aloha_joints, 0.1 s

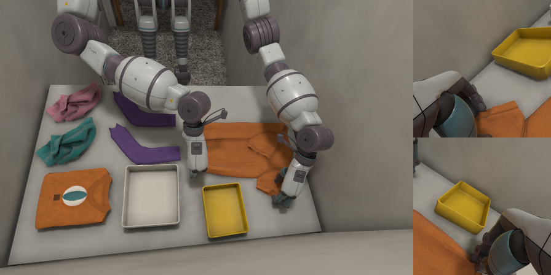R joints 61 13 -64 77 14 -74 63, 794 67 42, 3 -1 -100, 100 -8 3, 0, tips 21 48 154, 36 59 154, 7 62 155. L joints 55 17 -3 50 33 -60 -30, 903 367 22, 0 0 -100, -95 31 0, 45, tips 21 -26 153, 30 -91 155, 6 -91 155. Torso joints 548. Base. Camera 1022 -30 822, -40 18 -90, 14 98 13
[0.960, 0.297, -0.061, 0.866, 0.571, -1.056, -0.530, 0.38, 0.021, -0.026, 0.153, 0.030, -0.091, 0.155, 0.006, -0.091, 0.155, 1.061, 0.221, -1.124, 1.349, 0.244, -1.293, 1.096, 0.00, 0.021, 0.048, 0.154, 0.036, 0.059, 0.154, 0.007, 0.062, 0.155, 0.548, 0.000, 0.000, 0.000]

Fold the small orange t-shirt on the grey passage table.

[0.962, 0.296, -0.061, 0.857, 0.573, -1.049, -0.534, 0.37, 0.021, -0.026, 0.153, 0.030, -0.091, 0.155, 0.006, -0.090, 0.154, 1.061, 0.221, -1.124, 1.348, 0.244, -1.293, 1.096, 0.00, 0.025, 0.079, 0.142, 0.029, 0.045, 0.147, 0.007, 0.052, 0.150, 0.547, 0.000, 0.000, 0.000]
